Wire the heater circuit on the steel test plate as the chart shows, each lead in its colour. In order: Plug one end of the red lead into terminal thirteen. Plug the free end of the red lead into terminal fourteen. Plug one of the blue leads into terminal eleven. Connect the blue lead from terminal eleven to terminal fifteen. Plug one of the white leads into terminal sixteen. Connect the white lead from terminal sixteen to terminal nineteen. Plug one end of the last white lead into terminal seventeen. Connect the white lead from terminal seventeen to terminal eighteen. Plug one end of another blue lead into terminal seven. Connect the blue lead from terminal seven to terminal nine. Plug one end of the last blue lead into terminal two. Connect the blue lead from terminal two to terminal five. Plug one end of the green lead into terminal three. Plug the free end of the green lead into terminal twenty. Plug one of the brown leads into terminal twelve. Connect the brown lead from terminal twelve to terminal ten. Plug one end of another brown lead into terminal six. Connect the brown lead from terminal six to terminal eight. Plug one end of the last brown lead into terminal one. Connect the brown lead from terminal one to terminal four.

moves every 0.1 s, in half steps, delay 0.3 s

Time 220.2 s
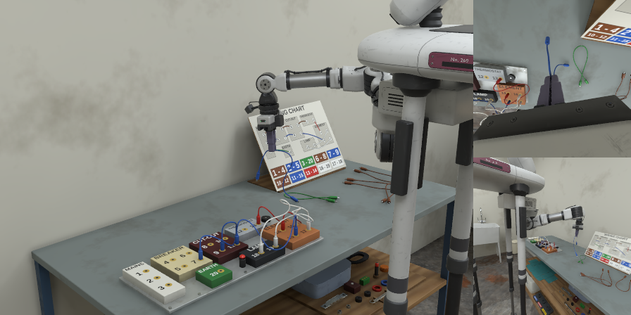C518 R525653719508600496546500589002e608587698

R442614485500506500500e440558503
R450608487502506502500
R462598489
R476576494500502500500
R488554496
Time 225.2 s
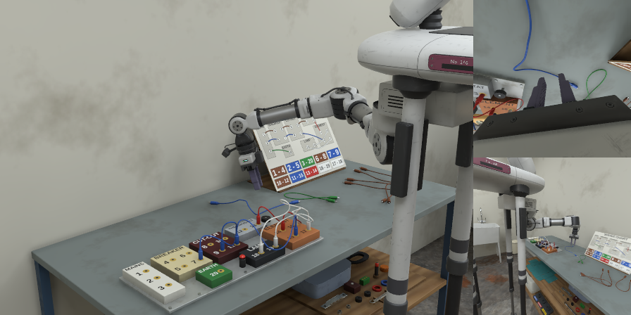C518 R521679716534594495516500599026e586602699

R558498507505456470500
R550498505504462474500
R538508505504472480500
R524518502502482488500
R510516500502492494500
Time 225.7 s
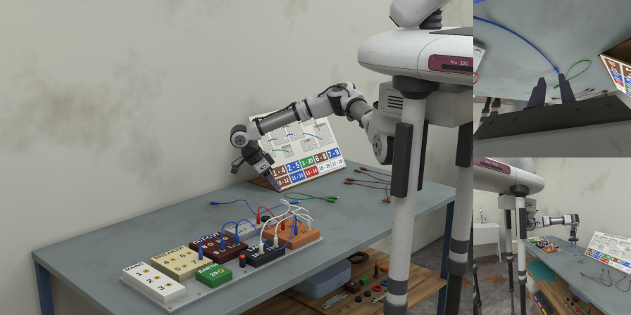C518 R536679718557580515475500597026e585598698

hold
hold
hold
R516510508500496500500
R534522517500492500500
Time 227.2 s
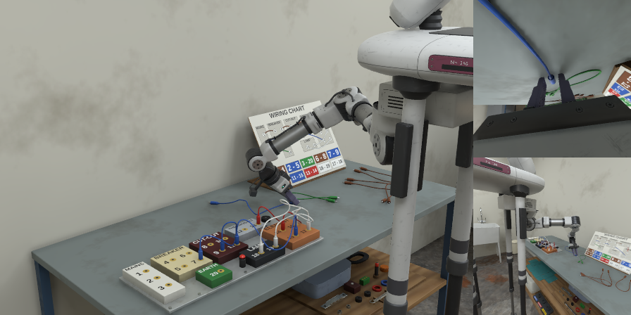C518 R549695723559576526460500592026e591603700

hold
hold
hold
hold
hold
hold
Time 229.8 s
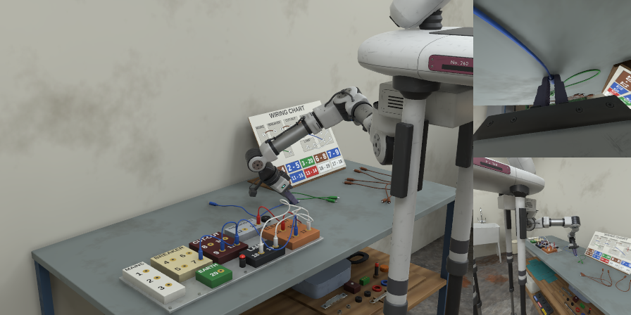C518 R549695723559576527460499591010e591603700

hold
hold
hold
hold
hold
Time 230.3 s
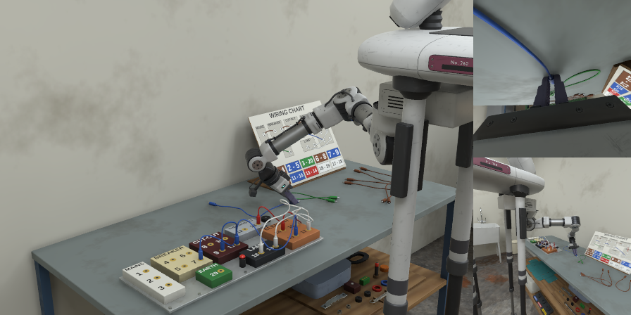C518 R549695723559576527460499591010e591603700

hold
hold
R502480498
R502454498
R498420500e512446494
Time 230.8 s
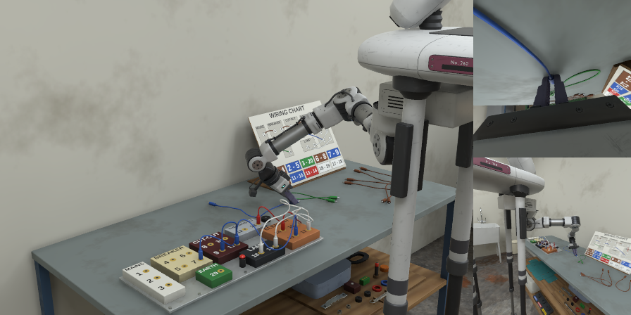C518 R549695723559576527460499591010e591603700

R488402492498502502500
R457408467496504506500
R425430441494510512500e470470489
R403450422494512516500e452484489
R397460418494512518500e448494489
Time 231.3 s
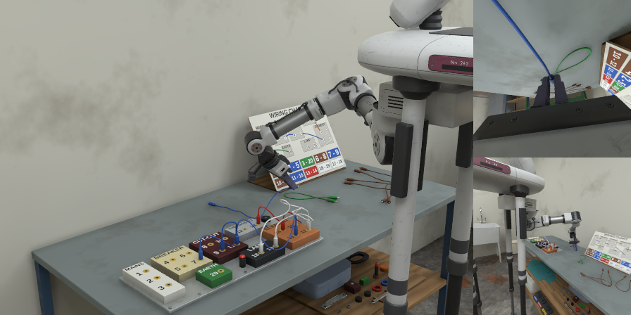C518 R546676720558578525461500592010e593592698

R395468416492514520500e448504489
R395470416492514520500e440502485
R395472416494514520500e440504483
R393474416496512520500e438504479
R393478418496512520500e434504475
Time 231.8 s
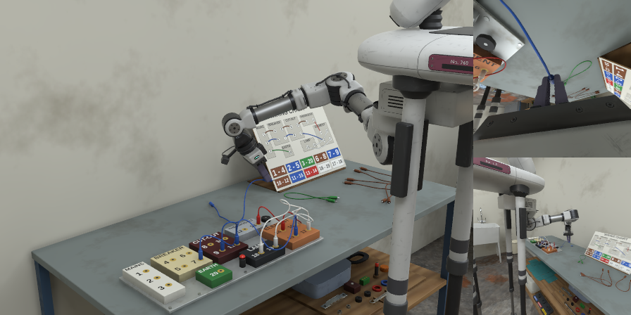C518 R519665699547587513472500596010e579590695

R391478420496514520500e432504471
R387480424496514522500e429506467
R385482428496514522500e429510463
R383484432498514522500e427512457
R381488434498514522500e425514451
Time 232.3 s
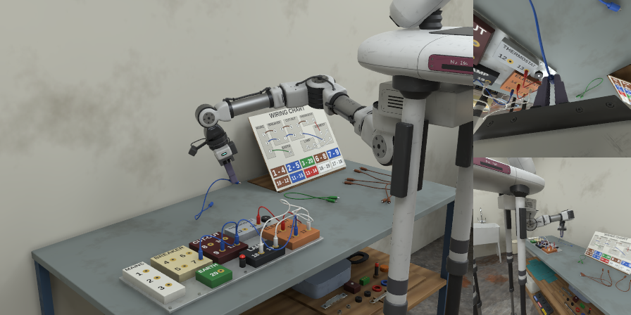C518 R491659677531595505484500599010e561591688

R377492440498512522500e423514443
R375494446500512522500e419512433
R373498450502514522500e421520425
R371502452502514522500e423524413
R373504450502514524500e428522405
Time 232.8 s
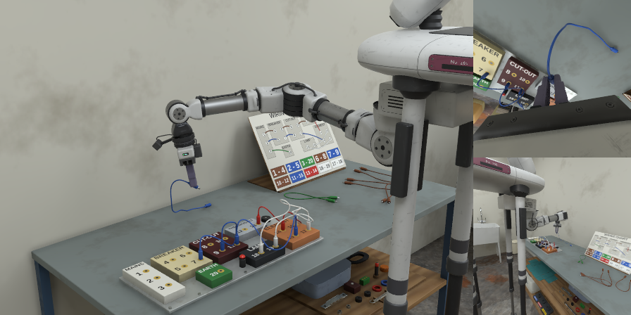C518 R459655660513599500495501600010e541595673

R377502442504516526500e430518395
R387498428504518528500
R401496414505518530500
R422494401507518532500
R444492389507520532500e494484478
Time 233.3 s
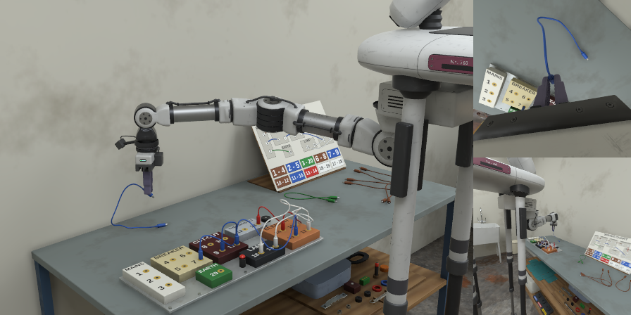C518 R427655644492600500510501600010e522600647

R472494382507522534500e508468506
R500500380509522536500e514458518
R528514386509520534500
R550522395509520532500
R566530403511522530500e506462490
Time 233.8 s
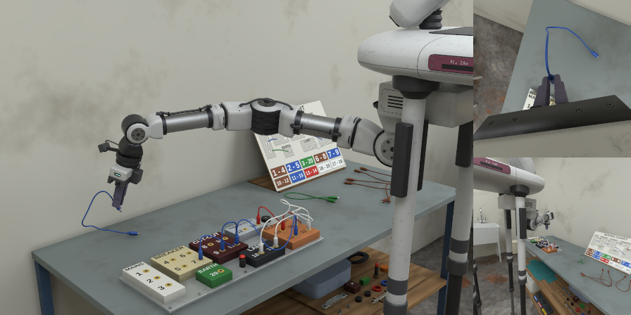C518 R415654614464592511528499596010e521596642

R578534411511522530500e498466474
R583540417512520528500e493478462
R583548425514520526500e485500450
R575556433512518522500e477520440
R563564445510514518500e477532440
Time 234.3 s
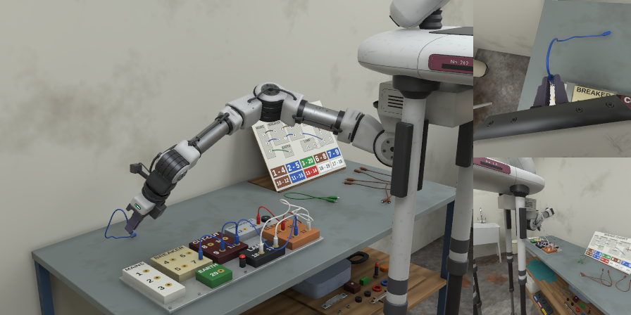C518 R433663590443577529545500589010e521587638

R541558465508510510500
R522548482504506504500
R508528494
hold
R500500500500500500500
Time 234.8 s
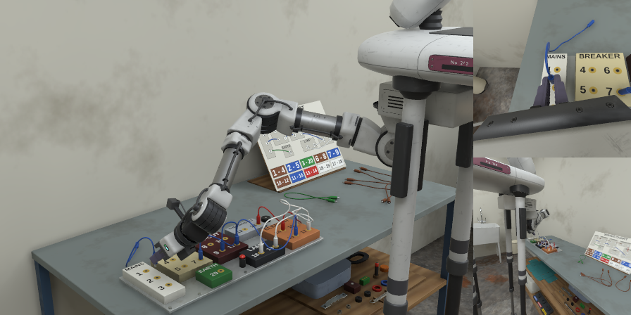C518 R446677578437565542555500584010e517594626

hold
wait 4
R498510500500500502500
R496520502
R496522502498500502500
R498516500
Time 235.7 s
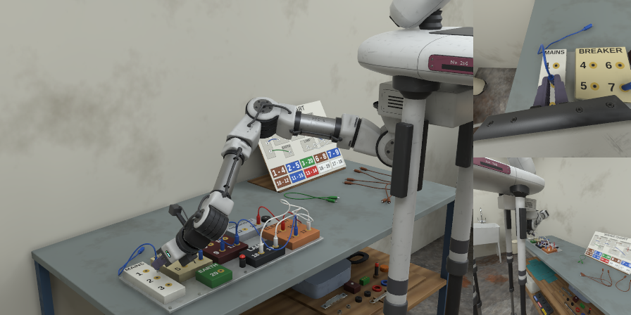C518 R447678578437565542555500583010e516596625

R500516500e498504494
R500518500
R500528500500500498500
R500538502498500494500
hold
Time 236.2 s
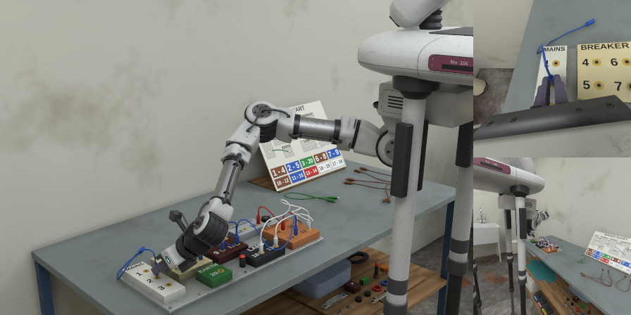C518 R446682578436564541555502583010e516598624

R498526502
R498518502498498496500
R498512502498498498500
R500506502
R500500502500500498500
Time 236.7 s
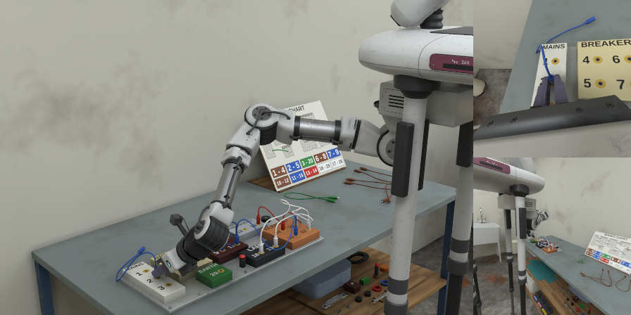C518 R446684578436564542555501583010e515600624

hold
R500498500
hold
hold
R500500500500500500516
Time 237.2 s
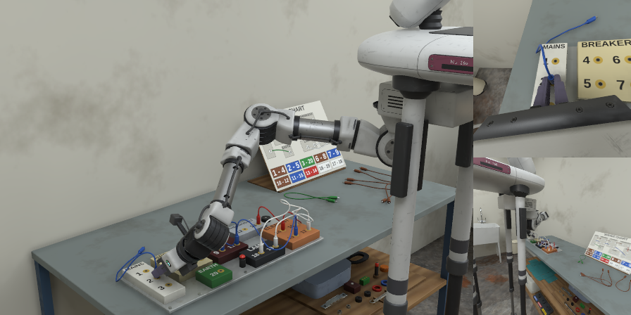C518 R446684578436565541555501584010e516600625

hold
hold
hold
hold
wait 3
R514486490e502484496
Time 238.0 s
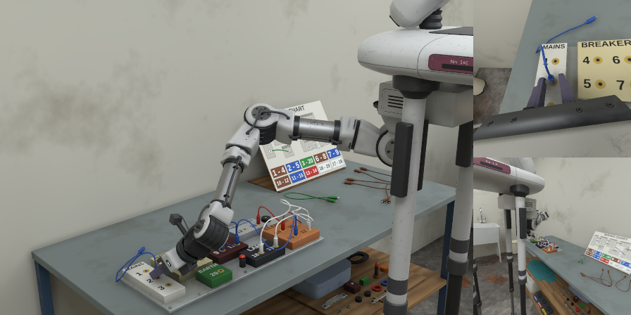C518 R446684578436565541555501584026e516600625

R530468481e504470494
R547446469498492494500e510452508
R553436465494484488500e516444524
R536442475490472480500e523444550
R518460488488462474500
R504474500490466476500e523486570
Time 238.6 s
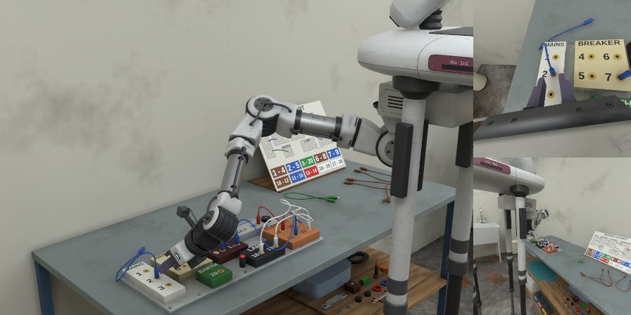C518 R455675573436568536550501587026e517591626

R500484502492476482500e513514554
R500492500496488490500e505516530
hold
hold
hold
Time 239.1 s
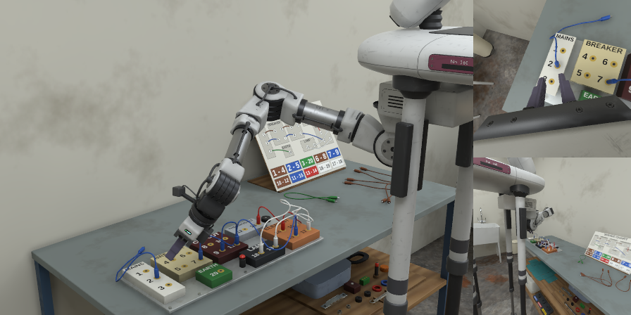C518 R458668571443581516528500596026e522588640

hold
hold
hold
R500500502
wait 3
B500502500
B500510500
B500520500
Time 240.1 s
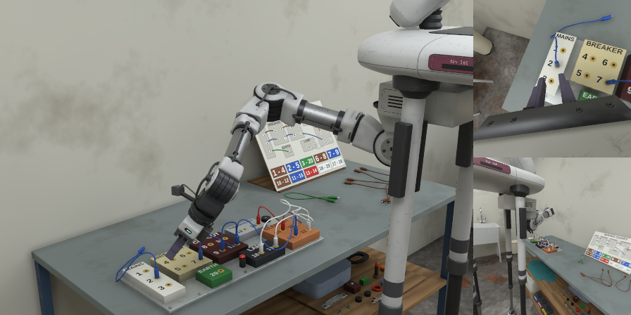C518 R458668572443581516528500596026e522588641

B500527500
B500528500
B500523500
B500513500
hold
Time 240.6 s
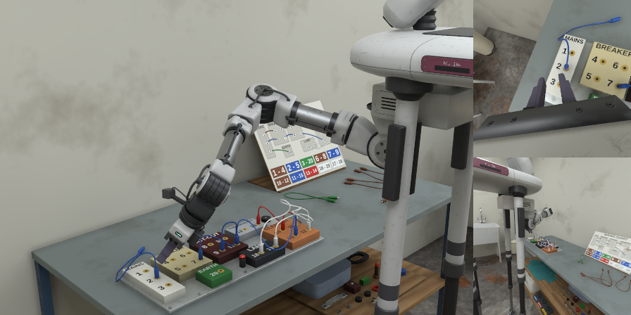C518 R450668565443581516528500596026e515588634

hold
hold
hold
hold
hold
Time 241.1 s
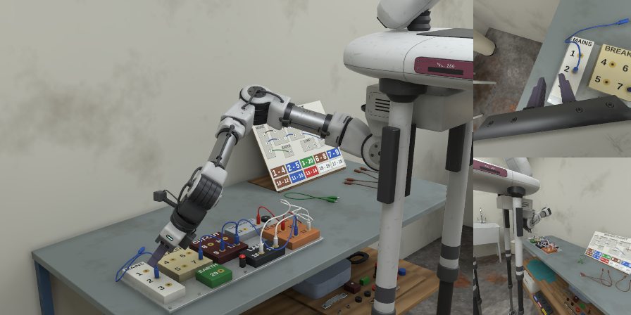C518 R448668563443581516528500596026e512588632

R500500502
R498500510498492494500
R498500520496482488500
R495498536496472480500
R495498546496464472500
R491496554497458468500
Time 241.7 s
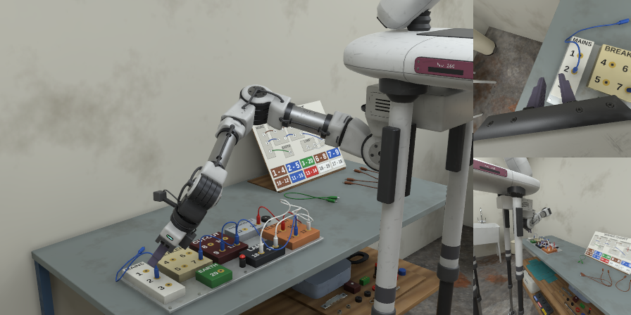C518 R448668564445583514524500597026e514588635

R491496558499454464500
R491496560503452464500
R493496562507450464500e502520512
R493496560511450464500e492518494
R491496560515450464500e484520480
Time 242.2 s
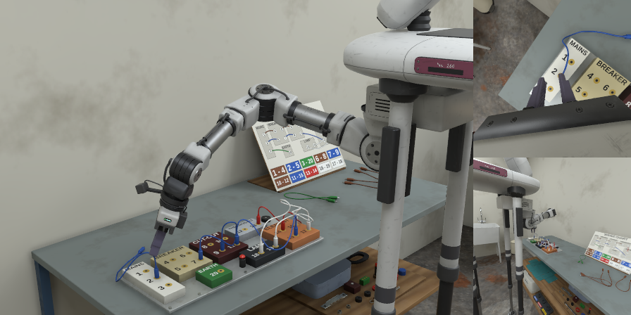C518 R446667577469595496489500599026e520591649

R493498560517450466500e477516468
R493498560519452468500
R493502560523452470500
R491508560527450470500
R491514560528450474500
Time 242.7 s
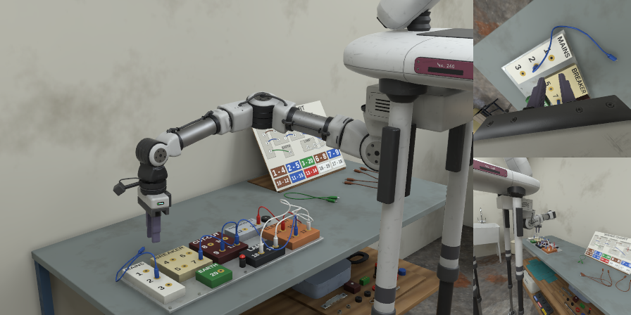C518 R444666593501600501447500585026e516596643

R491518560530450477500
R493528560532452481500e481510456
R491538558532452483500
R491542554532454487500
R493544546528460490500
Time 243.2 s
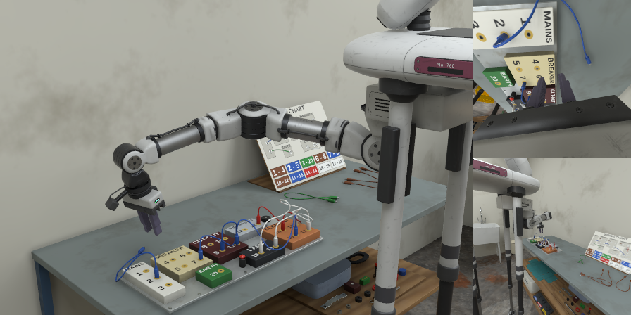C518 R441669608519594529416501554026e509600631

R495542532522472494500
R498536522514482496500
R498522510
R500508502502498500500
hold
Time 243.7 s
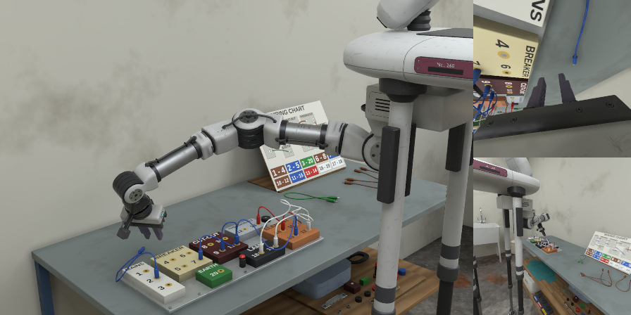C518 R439680620514582556403500523026e508605627

R500500500
R496500502
R488506514504496500500
R476514526508492498500
R463524541512490498500e491526468
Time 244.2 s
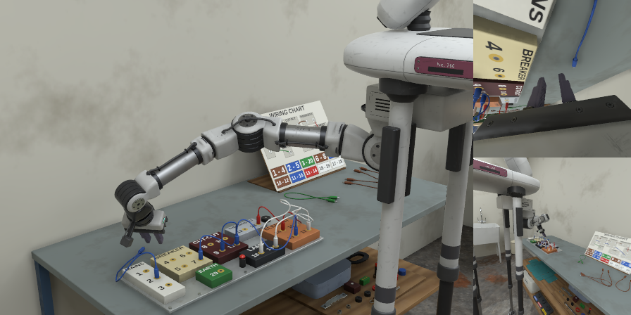C518 R439681621513580558402500521026e508606627

R455530551516488498500
R457534547516488498500
R465538537512490498500e497562464
R480538522e498556476
R494536510502498500500e500538484
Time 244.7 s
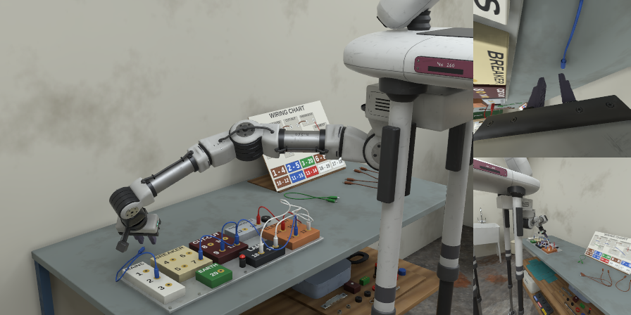C518 R431686630509574566401500513026e506614618

R500528502
R500520500
R500514500500500500503
R500514500500500500503
R500514500498500500503
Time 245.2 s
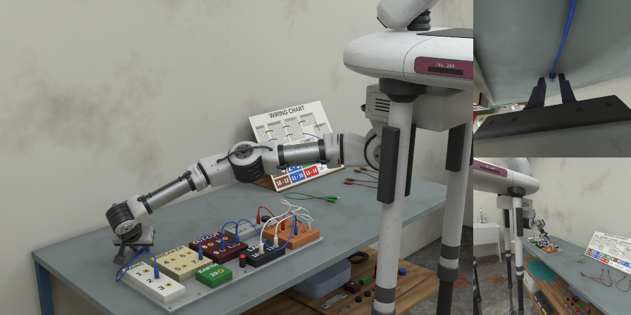C518 R427694634507571570400500510026e506623614

R500514500498498498503
hold
hold
R498514500498500500500
hold
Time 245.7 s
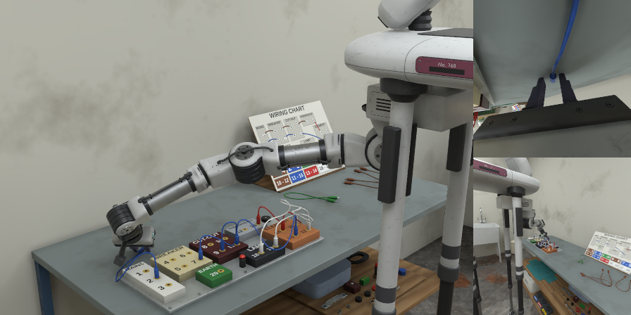C518 R427694634507571570400500510028e506624613

hold
R498506500
R498500498
R496496496500500500500
R496494496
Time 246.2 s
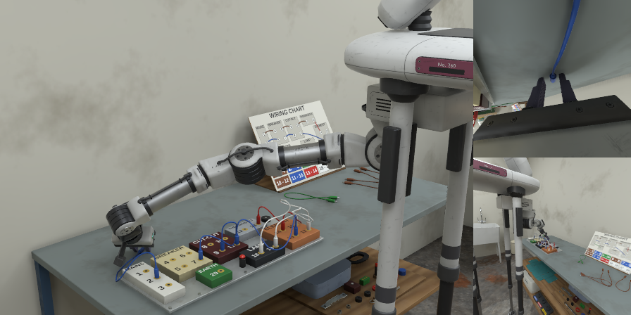C518 R427694634507571571401500510028e506624613

R500500498
R500510500
R500512500
hold
R500508500
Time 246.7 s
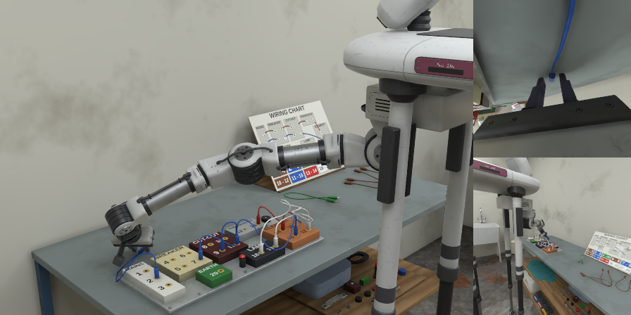C518 R427694633507570571401500510028e506624612

hold
R500508500500500498472
R500506500
R500504500
hold
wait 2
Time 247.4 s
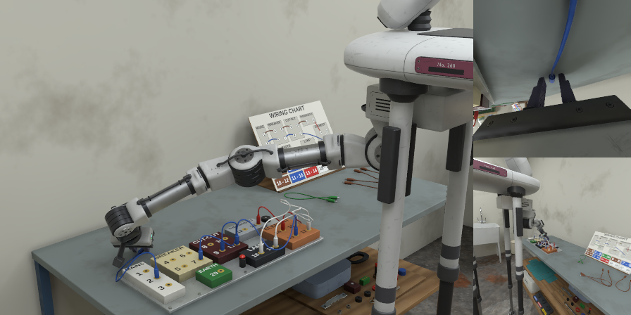C518 R426694633507570571401500510012e506625611

hold
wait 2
R502480500
R502458498496500500500
R510432488484496502500
R522424474470492503500
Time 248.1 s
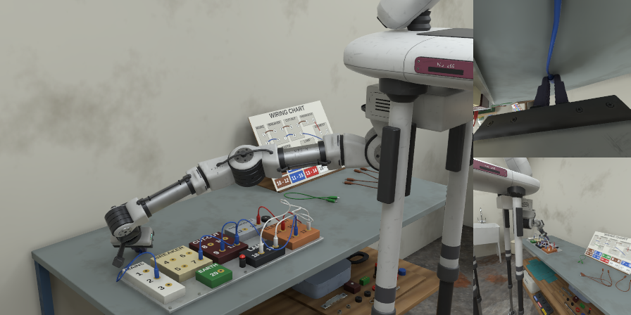C518 R427693633507570571401500510010e506624612

R533422465456488503500e532398613
R541430457446486501500e546414611
R543436451442486501500e552436603
R545440449440484499500
R545446449438484497500
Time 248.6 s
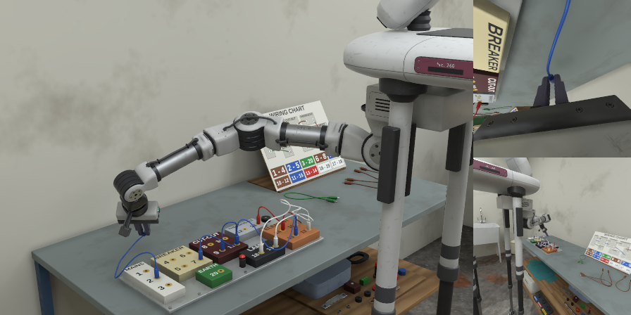C518 R433675626501587549400500502010e512602637

R545450449438484495500
R545454449438484493500
R545454449438484493500e539526555
R547456447438482491500
R547458447438482489500
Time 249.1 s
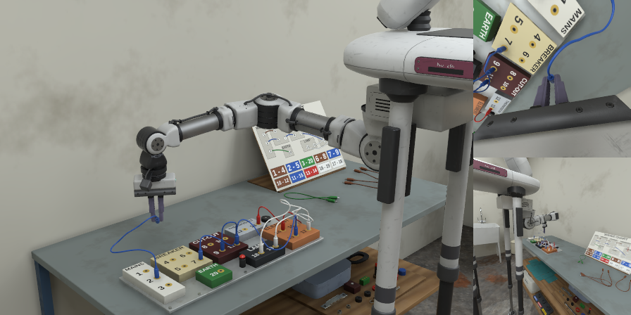C518 R445662613501600497401500487010e525599658

R547462447440482485500
R545476449442484483500e512564514
R537526457450486485500e512576508
R529580466462490489500
R518608478478494494500
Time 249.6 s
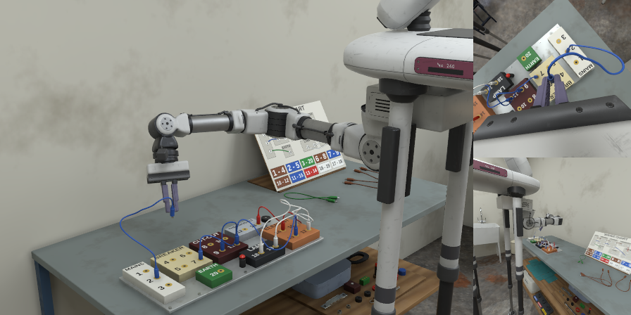C518 R458652600516584448404500471010e532612667

R508608488490498496500e506568490
R502586496e502542490
R502560500500500500500e502526494
R502530500
R500510500
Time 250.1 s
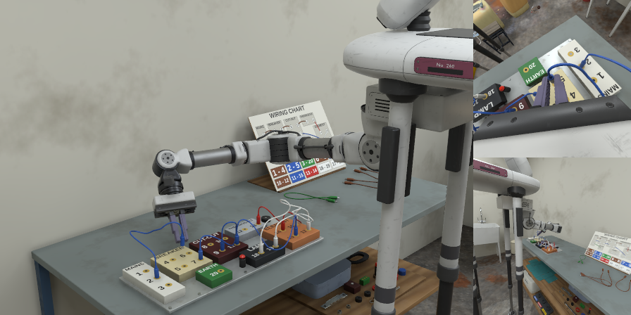C518 R462675594524571434406500467010e533631665

hold
hold
hold
hold
R500498500
hold
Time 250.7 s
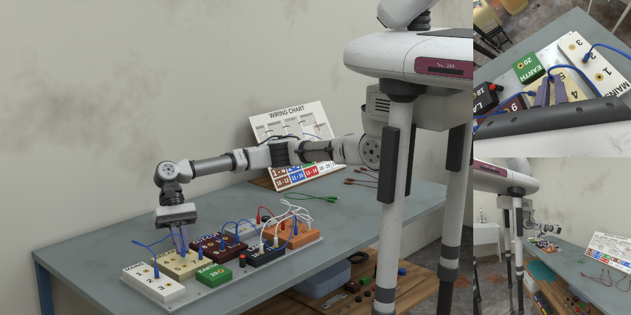C518 R462679594524571434406500467010e534633665

hold
hold
R502510494500500498500
R504520490502500496500
R502522492
R500516496
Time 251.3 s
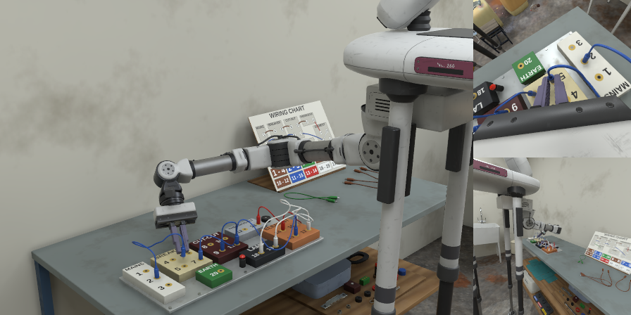C518 R462679594524571434406501467010e534633665

R500516500
R500520500
R500526500502500500500
R500530498504500502500
R500528498
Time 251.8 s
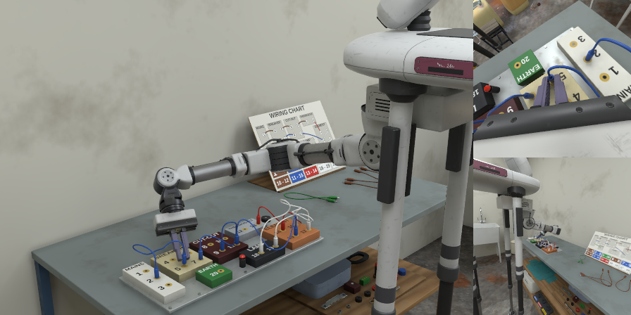C518 R463684593525571434406502467010e533636664

R500520498504500500500
R500516498
R500510500502500500500
R500504500e498494502
R500498500502500500500e498490502
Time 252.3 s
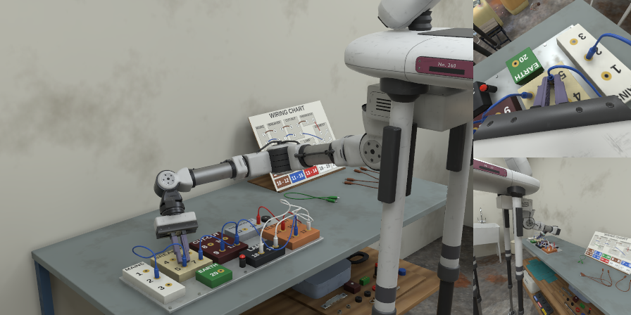C518 R463685593525571435406502466010e533636663

Re496494500
R500498500500500500500
hold
hold
R500498500500500500516
hold
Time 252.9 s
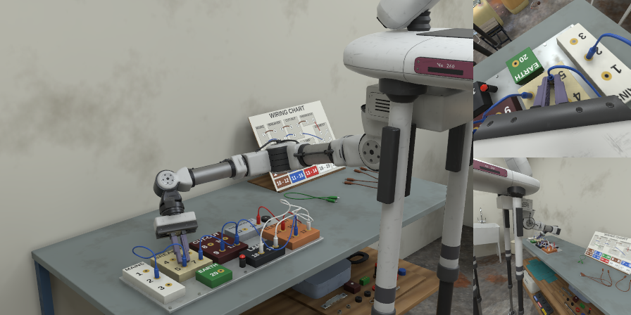C518 R463685593525572435406502466010e533636663

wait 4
R500502500
hold
hold
hold
R494484514500500500505
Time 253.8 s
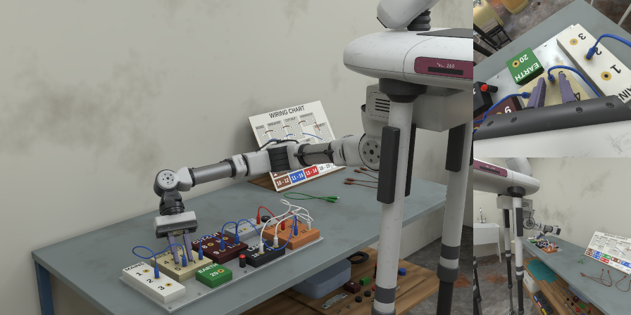C518 R463685593525572435406502466026e533636663

R489466532
R481444554e498466510
R477430570e494452510
R473416580
R475412586
R496430596506506504500
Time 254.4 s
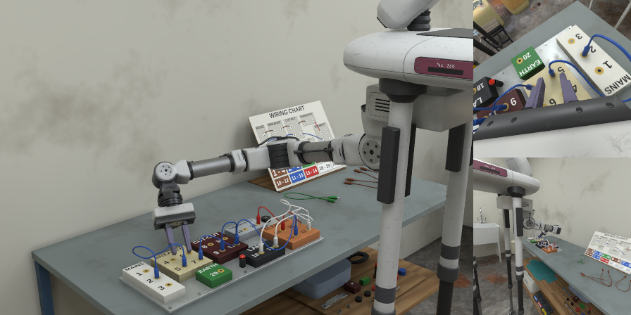C518 R460677601525572435406502467031e532629665

R522452604514514506500e555458555
R548478607524522506500e587460573
R564498603528524506500e603470574
R572512601530526507500e613476568
R576516601530528505500e615472558
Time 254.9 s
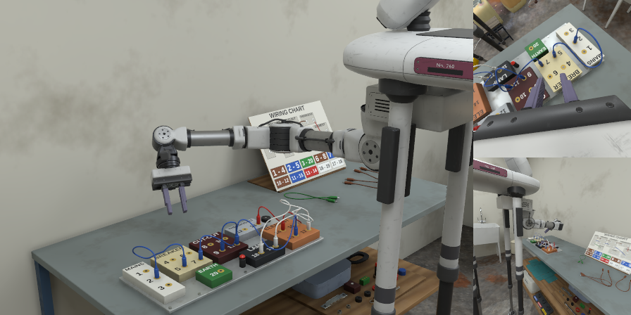C518 R459659626518577438404501473031e542618675

R576516599532528503500e609468546
R576516597534530501500
R576516597534530499500e600468526
R576520597534530497500e590464518
R574520595536532495500e578456509
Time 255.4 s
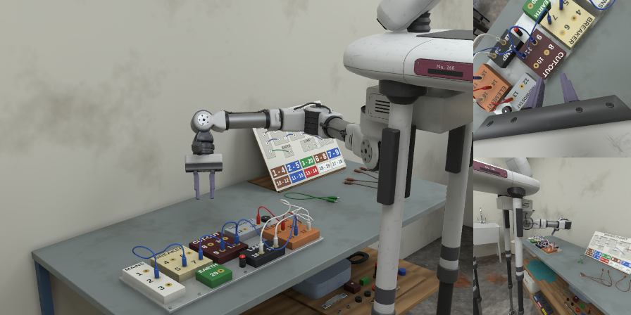C518 R479662653501592460400500498031e571611689

R574524593536534491500e566456503
R572520593536534489500
R572520593536534487500
R572522591536536485500e528462494
R574524591536536481500
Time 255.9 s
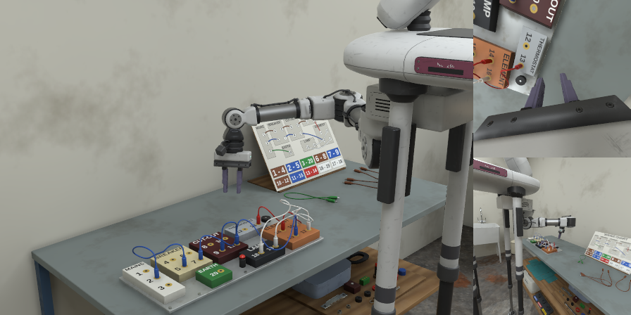C518 R498668678498600492404501528031e591600691

R579522585534536479500
R585520579532534477500e508478496
R593518572532534475500e508478496
R601518566530534475500e510482496
R609516556526532474500e514488496
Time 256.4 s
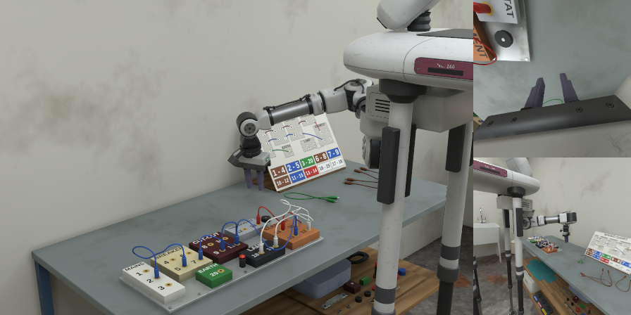C518 R518674702516596522418501558031e597593690

R615514548522532472500e518490496
R619512542520532472500e518492496
R621514538518530472500
R613516532516528472500
R600520528512524476500
